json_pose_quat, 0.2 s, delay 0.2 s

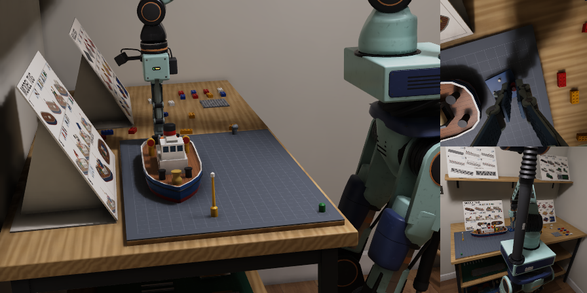R 553 -134 878, 0 -4 -100, -1 -100 4, 11. Base. Camera 646 1596 1321, -13 -95 -28, -99 15 -4
{"arm": {"position": [0.553, -0.134, 0.878], "rotation": [0.021, 1.000, -0.003, 0.000], "gripper": 0.011}, "base": [0.000, 0.000, 0.000]}

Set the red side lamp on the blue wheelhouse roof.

{"arm": {"position": [0.552, -0.135, 0.870], "gripper": 0.000}}
